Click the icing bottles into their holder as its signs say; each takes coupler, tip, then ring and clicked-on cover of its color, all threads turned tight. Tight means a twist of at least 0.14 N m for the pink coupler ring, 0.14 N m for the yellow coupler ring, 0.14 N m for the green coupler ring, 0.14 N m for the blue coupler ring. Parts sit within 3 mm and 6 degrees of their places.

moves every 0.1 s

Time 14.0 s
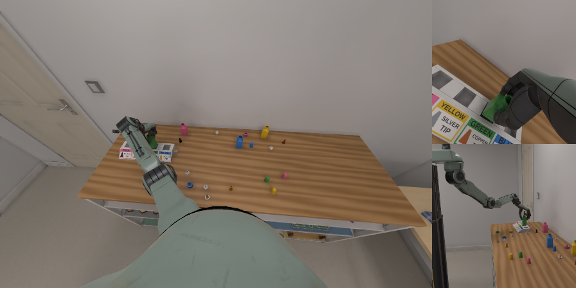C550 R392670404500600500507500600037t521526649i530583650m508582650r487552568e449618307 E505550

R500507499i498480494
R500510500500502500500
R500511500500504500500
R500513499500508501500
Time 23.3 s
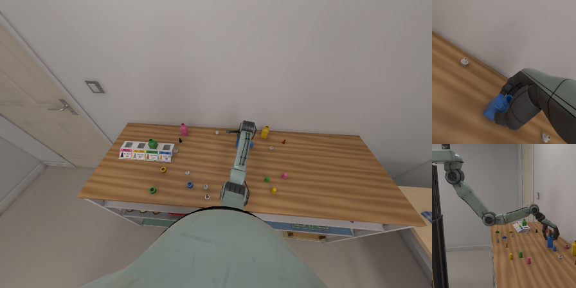C550 R540681415500600500519500598037t520527648i530583650m508583649r487549575e518641303 E505550

Rr500500497
Rm500488496r500501497
Rr500501497
hold
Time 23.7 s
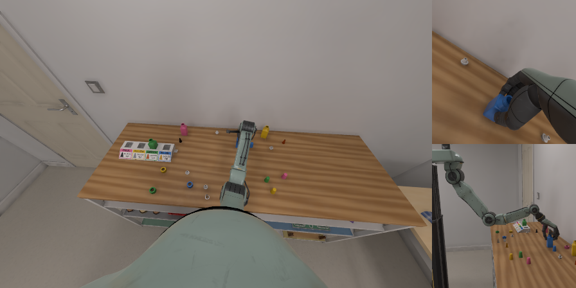C550 R540681415500600500519500598037t520526648i531582650m508583649r487550571e518641303 E505550

Rr500501497
R500497500
R498492500
R492487500r500501499
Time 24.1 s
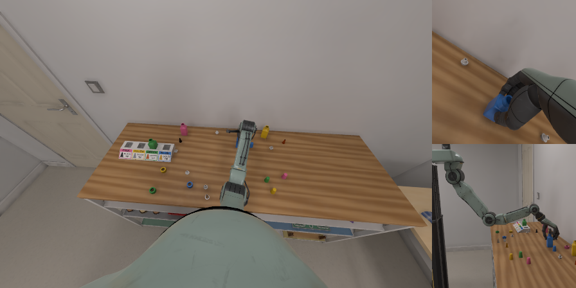C550 R539680414500600500519500598037t520527648i531583650m508583649r487551568e517641302 E505550

R485484499
R475484497
R465486497500499500500
R455489497500498500500
